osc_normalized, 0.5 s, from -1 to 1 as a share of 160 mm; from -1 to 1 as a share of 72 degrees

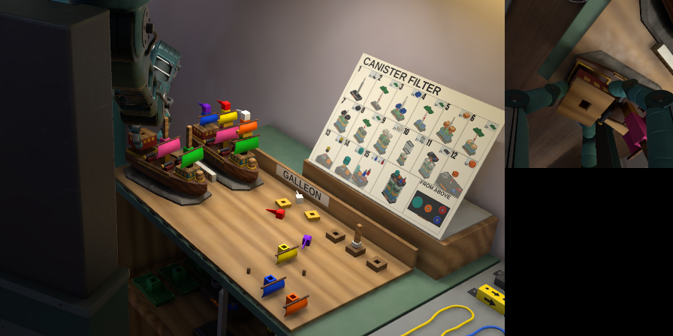R 581 250 916, 0 0 -100, -30 -95 0, 58, tips 0 -37 152, 32 18 152, -34 20 152. Base. Camera -794 -590 1705, 82 32 -48, 39 -92 6

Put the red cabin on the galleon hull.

[0.006, 0.008, -0.113, 0.003, -0.004, 0.017, 0.41, 0.000, 0.000, 0.000, 0.000, 0.000, 0.000, 0.000, 0.000, 0.000, 0.000, 0.000, 0.000]
